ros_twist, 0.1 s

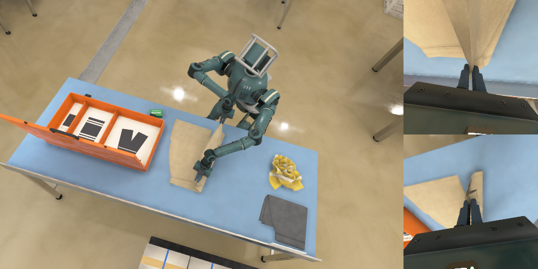R 352 100 187, 14 9 -99, -55 84 0, 5. L 718 281 82, 47 15 -87, -30 95 0, 8. Base. Camera 1199 541 1599, -41 -28 -87, -74 66 14

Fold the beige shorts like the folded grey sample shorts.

right_twist: {linear: {x: 0.000, y: 0.000, z: 0.000}, angular: {x: 0.00, y: 0.00, z: 0.00}}
right_gripper: {position: 0.006}
left_twist: {linear: {x: 0.000, y: 0.000, z: 0.000}, angular: {x: 0.00, y: 0.00, z: 0.00}}
left_gripper: {position: 0.008}
cmd_vel: {linear: {x: 0.071, y: -0.113}, angular: {z: 0.00}}
